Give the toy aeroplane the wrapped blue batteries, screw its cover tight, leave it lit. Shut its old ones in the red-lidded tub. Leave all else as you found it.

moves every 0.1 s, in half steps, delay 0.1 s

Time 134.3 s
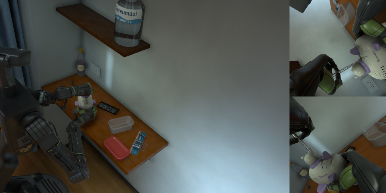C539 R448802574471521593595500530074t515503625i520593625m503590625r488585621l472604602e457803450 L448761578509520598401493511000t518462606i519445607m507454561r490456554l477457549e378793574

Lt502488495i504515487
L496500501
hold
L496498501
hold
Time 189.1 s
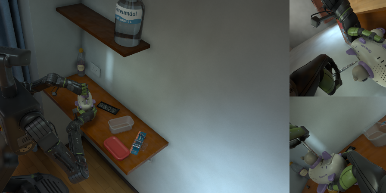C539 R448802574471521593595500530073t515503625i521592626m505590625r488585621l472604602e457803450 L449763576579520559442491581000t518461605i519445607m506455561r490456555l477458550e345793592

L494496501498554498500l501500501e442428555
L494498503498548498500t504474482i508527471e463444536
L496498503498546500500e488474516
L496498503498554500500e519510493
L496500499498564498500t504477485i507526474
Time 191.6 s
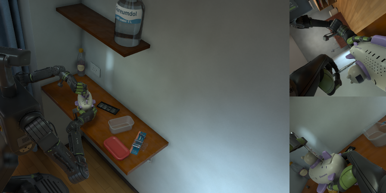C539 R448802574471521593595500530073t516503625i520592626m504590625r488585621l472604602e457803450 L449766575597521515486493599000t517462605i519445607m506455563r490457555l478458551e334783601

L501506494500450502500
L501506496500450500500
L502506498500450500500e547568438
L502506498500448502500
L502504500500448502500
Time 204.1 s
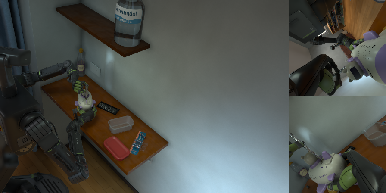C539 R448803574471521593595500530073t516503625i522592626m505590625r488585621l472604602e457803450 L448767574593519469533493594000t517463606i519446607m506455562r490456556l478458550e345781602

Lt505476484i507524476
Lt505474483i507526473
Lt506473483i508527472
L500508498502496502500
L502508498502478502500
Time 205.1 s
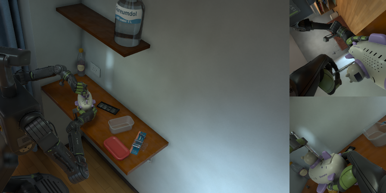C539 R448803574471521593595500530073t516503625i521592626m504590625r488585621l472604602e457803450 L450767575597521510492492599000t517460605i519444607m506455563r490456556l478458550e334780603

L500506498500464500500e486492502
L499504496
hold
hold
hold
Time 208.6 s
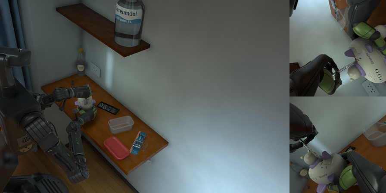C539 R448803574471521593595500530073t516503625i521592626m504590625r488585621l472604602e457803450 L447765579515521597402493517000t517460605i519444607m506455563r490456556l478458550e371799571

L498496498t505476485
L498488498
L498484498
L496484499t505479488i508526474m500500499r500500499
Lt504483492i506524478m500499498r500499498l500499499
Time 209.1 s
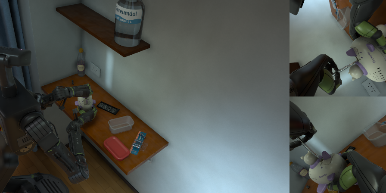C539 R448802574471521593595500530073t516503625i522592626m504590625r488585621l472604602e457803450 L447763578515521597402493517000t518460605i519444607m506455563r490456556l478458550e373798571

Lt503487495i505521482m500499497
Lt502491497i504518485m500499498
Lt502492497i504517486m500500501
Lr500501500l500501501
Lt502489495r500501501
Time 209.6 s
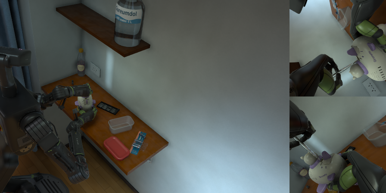C539 R448802574471521593595500530073t516503625i522592626m505590625r488585621l472604602e457803450 L447763578515521597402493517000t518464607i519446607m506454561r490456554l478457549e373798571

Rt503554487m500481497 L498496500
L496496501
hold
hold
hold
L498498500500536500500
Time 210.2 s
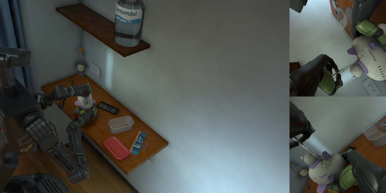C539 R448802574471521593595500530073t516503625i521592626m504590625r488585621l472604602e457803450 L447763579515521597402493517000t519464607i519446606m506454562r490457555l477458550e373798571

L498498500500574500500t502487494i504515487m500501501l501500500
L494498501500584498500t502485493i504516486e384496578
L494498499498576498500t503481490i505518484
L496500499498572498500t503478487i506520481
L498498498500566498500t504474483i507523477e406448571
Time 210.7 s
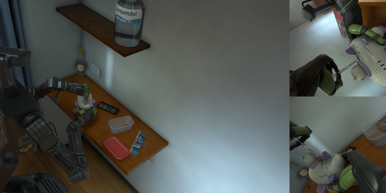C539 R448802574471521593595500530073t516503625i521592626m504590625r488585621l472604602e457803450 L449763578563521575424492565000t519464607i519446606m507455563r490457555l478458550e352797586

L496496499500558498500t504472481i507525474
L496496499498552498500t504472481i508526472
L496496501498548498500t504473483
L496498503498548500500t504474483e476456528
L496498503498550500500e503494504
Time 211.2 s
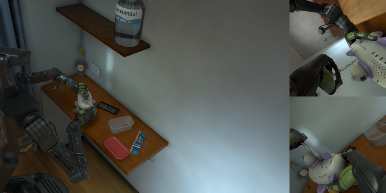C539 R448802574471521593595500530073t516503625i521592626m504590625r488585621l472604602e457803450 L449764576592521533467492594000t519461605i519445607m506455563r490457555l478458550e333781602

L498498498498554498500t503477485i508527473e528522488
L497500494499556496500t502480488i507525476
L497498494499554496500i507525475
L497498496500546498500t503476484i508527472
L497502496500536500500t503475483i508528471
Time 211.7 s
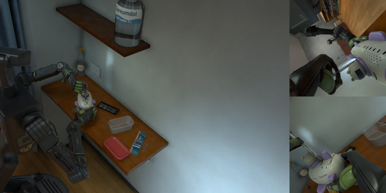C539 R448802574471521593595500530073t516503625i521592626m504590625r488585621l472604602e457803450 L449765575597520487515493599000t519461605i519445607m506455563r490457555l478458550e340782601

L497502496500522500500t503477485i508527473
L498500498500512500500t503481489i507525477m500499498r499499499
Lt502485492i506522480r499499498l500499499
Lt501489496i505519484m500499498
Lt500492497i504517486r500500499
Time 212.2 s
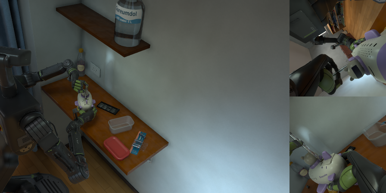C539 R448802574471521593595500530073t516503625i521592626m504590625r488585621l472604602e457803450 L448766574593520468534493594000t519461605i519445607m506454561r490456555l478458550e346781601

Lm500500501l500500501
hold
Lt501488495i504515487r500500501l501501501
L499500496
hold
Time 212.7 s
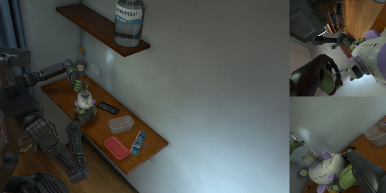C539 R448802574471521593595500530073t516503625i521592626m504590625r488585621l472604602e457803450 L448766574593520469533493594000t519464607i519446606m506454562r490456554l477457550e346781601

hold
L500500498
L500506500498500500500
L500512500496500501500
L500510500t501486493i504516486m500501501
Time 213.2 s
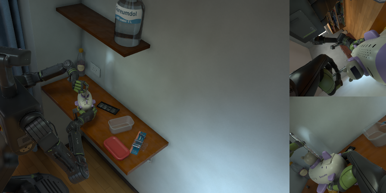C539 R448802574471521593595500530073t516503625i521592626m504590625r488585621l472604602e457803450 L449767574593520468533494594000t518464607i519446606m506454562r490456555l478458550e346782601

Lt502482491i505519484
Lt503479488i505521481
Lt504476486i506523478
L500508498500496500500t505473481i507525473
L498508498500474498500t505472481i507526471
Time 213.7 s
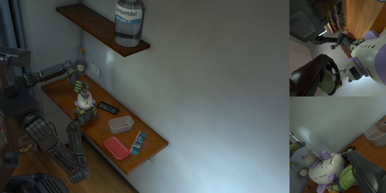C539 R448802574471521593595500530073t516503625i521592626m504590625r488585621l472604602e457803450 L449767574593519469533494594000t517462606i519446607m507455563r490456555l478458550e346782600

L498508498501452496500t505473482i508527471
L496508499499440496500t505474483
L496506499499442496500
L496504499499464496500e460498500
hold
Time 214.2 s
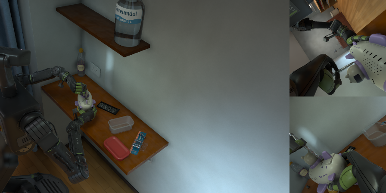C539 R448802574471521593595500530073t516503625i521592626m504590625r488585621l472604602e457803450 L448766575598515510491495599000t517460605i519444607m507455563r490456555l478458550e333785599

hold
hold
hold
L500506498498482502500
L500506498498464502500
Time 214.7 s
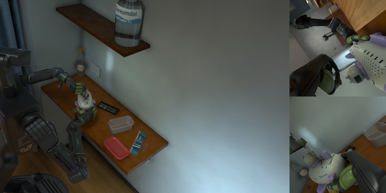C539 R448802574471521593595500530073t516503625i521592626m504590625r488585621l472604602e457803450 L448766576598515514487495599000t517460605i519444607m507455563r490456555l478458550e331785599

L497506494498458500500e498532474
L499506492498454500500e526580431
L499506496498452500500e546598404
L500506502498462500500
L498506502
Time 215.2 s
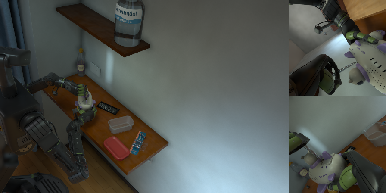C539 R448802574471521593595500530073t516503625i521592626m504590625r488585621l472604602e457803450 L448766576586515550450498587000t517460605i519444607m507455563r490456555l478458550e335797588

hold
hold
hold
hold
L501506496498474502500
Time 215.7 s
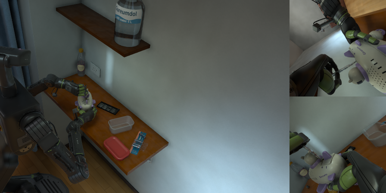C539 R448802574471521593595500530073t516503625i521592626m504590625r488585621l472604602e457803450 L448766577583515553446498584000t517460605i519444607m507455563r490456555l478458550e337800584

L503506495498450502500e568558399
L501506496497440505500e575550394
L500506498497442505500e564522430
L498504500498462500500e538506468
L496504501500484500500
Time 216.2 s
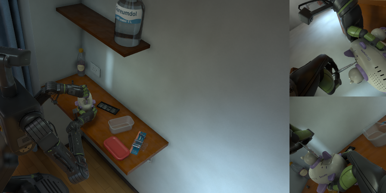C539 R448802574471521593595500530073t516503625i521592626m504590625r488585621l472604602e457803450 L447765577554517582417500555000t517460605i519444607m507455563r490456555l478458550e352809567

Ri498463495m502480497
hold
L498506500
hold
hold
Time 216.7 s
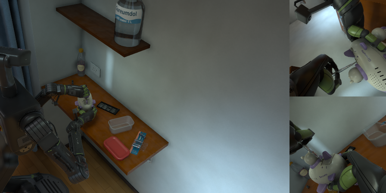C539 R448802574471521593595500530073t516503625i520592626m504590625r488585621l472604602e457803450 L447765577552517584415500552000t517460605i519444607m507455563r490456555l478458550e354809565

hold
L500506500496474503500t506476484i508528470e527494494
L502506500496450503500e561484491
L502504498496440503500e578476492
L500500498498442502500e576476480
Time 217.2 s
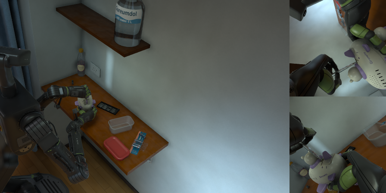C539 R448802574471521593595500530073t516503625i520592626m504590625r488585621l472604602e457803450 L447765578531519593405500532000t517460605i519444607m507455563r490456555l478458550e360807564

L498488498500462500500e558476493
L496476501500490500500e530474522
L499480504501530506500t505477486i508527472e484484553
L503492506502564512500t504481490i507525476m500499499r500500499e441490576
L503498506502578512500t504485493i506523480m500499498r500499499l500499499
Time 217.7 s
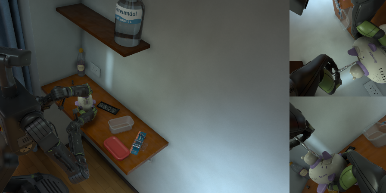C539 R448802574471521593595500530073t516503625i520592626m504590625r488585621l472604602e457803450 L447763578525520595404496526000t518460605i519444607m507455563r490456555l478458550e370801568

L500498502501578506500t503486494i506522481r500500499
L498498498500574500500t503482491i506524478m500501500
L495498497498570498500t504478487i507525475m500500501r500500501l501501501e402458575
L496496499498562498500t504475483i508526472r500500501
L496496499497554496500t504474482i508527470m500500501
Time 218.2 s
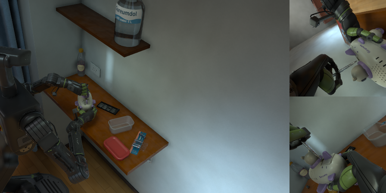C539 R448802574471521593595500530073t515503625i520592626m504590625r488585621l472604602e457803450 L449764576578521559441491580000t519461606i519445607m507455562r490456555l478458550e346794590

L498498498498550498500
L498498500498550498500t504475483e460442542
L496498503498550498500e485470520
L496498503498552498500t504477486i508527473e512504498
L498498498500556498500t503480488i507525475e535516489
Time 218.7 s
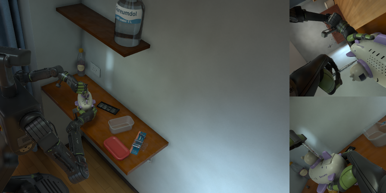C539 R448802574471521593595500530073t516503625i520592626m504590625r488585621l472604602e457803450 L449765576596521518483492598000t518461605i519445607m507455562r490456555l478458551e333781602

L497496494499556496500t503479488
Rt502554487i500463496 L497498494498550498500t504475483i508527470
L497500496498542498500
L497502496500530498500
L497502496502518500500t503479488i507526474
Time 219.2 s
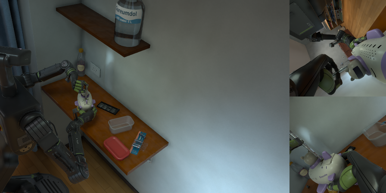C539 R448802574471521593595500530073t515503625i521592626m505590625r488585621l472604602e457803450 L449765574595520474528493596000t518461605i519444607m507455562r490456555l478458551e344783600

L498502498500510500500t503483491i507524478m500499498r500499498l500499499
Lt502487494i505521481
Lt501491497i504518485
Lt501492498i504517486r499500500
Li504516486m500501501
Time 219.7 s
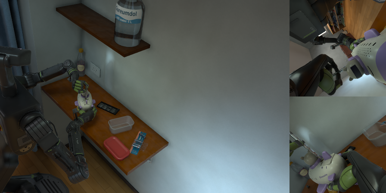C539 R448802574471521593595500530073t515503625i521592626m505590625r488585621l472604602e457803450 L449766574593520468534493594000t518463606i519446607m507454561r490456554l478457550e347782600

L498496498502490502500t502489496r500500501l501501501
L498492498502472502500
Lt501487494i504515487m500500501
L496498499500504500500t501485493i504516486r500501501
L498502500500520498500t501487494i504515487
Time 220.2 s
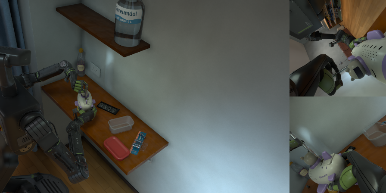C539 R448802574471521593595500530073t515503625i522592626m505590625r488585621l472604602e457803450 L448765574596520479523492597000t519464607i519446606m507455562r490456555l478458550e343783600

Rt504554487m500480497 L500502500500518498500
L500502498500510500500
hold
hold
hold
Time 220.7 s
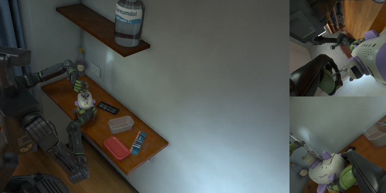C539 R448802574471521593595500530073t515503625i521592626m504590625r488585621l472604602e457803450 L448766574593520469533492594000t518464607i519446606m507455562r490457556l478458551e347782600

hold
L499494496500484500500
L499490496500472502500e466502505
L497494496500490500500e487496506
L498500498500516500500
L500502500500520500500
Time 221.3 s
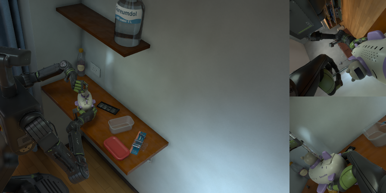C539 R448802574471521593595500530073t515503625i521592626m504590625r488585621l472604602e457803450 L448765574596520479523492597000t518464607i519446606m507455562r490457556l478458551e343782601

L500502498500514498500
hold
L496498499500502500500
hold
hold
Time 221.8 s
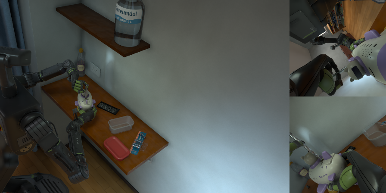C539 R448802574471521593595500530073t515503625i521592626m504590625r488585621l472604602e457803450 L448766574593520468534492594000t518464607i519446606m507455562r490457556l478458551e347782601

L500508500498500500500
L500516502496500499500i503515488
L498512500
Lt502483491i504517486
Lt504480488i505520483
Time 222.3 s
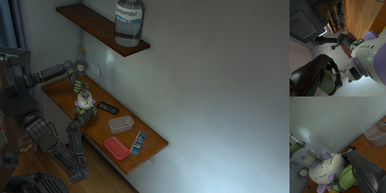C539 R448802574471521593595500530073t515503625i521593626m504590625r488585621l472604602e457803450 L448767574593518468534494594000t517464607i519446607m507455562r490457556l478458551e346783600

Lt504477485i505522480
L500508500t505475483i506524477
Lt505474483i507526474
L500508498500494502500t506473482i508526472
L502508498498474500500
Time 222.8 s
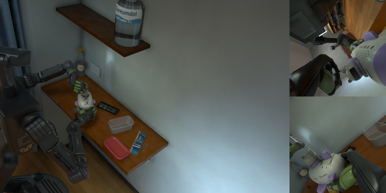C539 R448802574471521593595500530073t515503625i521593626m504590625r488585621l472604602e457803450 L448767574593519468534494594000t517462605i519445607m507455562r490457556l478458551e346783600

L502508500498452500500i508527472
L498508498498440500500
L496508499498442498500
L497506496497464496500
hold
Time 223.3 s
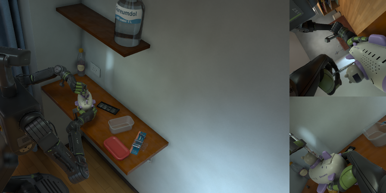C539 R448802574471521593595500530073t515503625i521593626m504590625r488585621l472604602e457803450 L449767576598517506494496600000t517461605i519444607m507455562r490457556l478458551e333786599

hold
hold
L498506498
L498506498500496502500
L500506498500482502500e483490507
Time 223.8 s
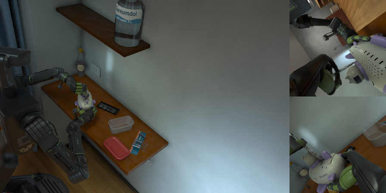C539 R448802574471521593595500530073t515503625i521593626m504590625r488585621l472604602e457803450 L448767576598516512489497599000t517461605i519444607m507455562r490457556l478458551e332786598

L502508498498466500500
L499506494498458500500e495524481
L499506490498456500500e524570442
L501506494498452500500e545594410
L500506500498462500500
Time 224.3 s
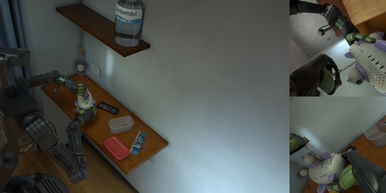C539 R448802574471521593595500530073t515503625i521593626m504590625r488585621l472604602e457803450 L448766576591516538461498592000t517461605i519444607m507455562r490457556l478458551e332791594

hold
hold
hold
hold
hold
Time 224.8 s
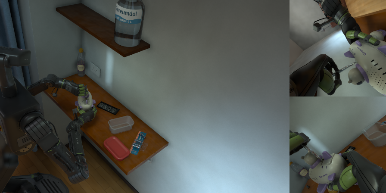C539 R448802574471521593595500530073t515503625i521593626m504590625r488585621l472604602e457803450 L448766577584516553447500585000t517461605i519444607m507455562r490457556l478458551e337800585

L501508496498474502500e532538445
L501508496496450503500e565562395
L501508496494440503500e573552392
L499506496496442503500e564524428
L498506498496462501500
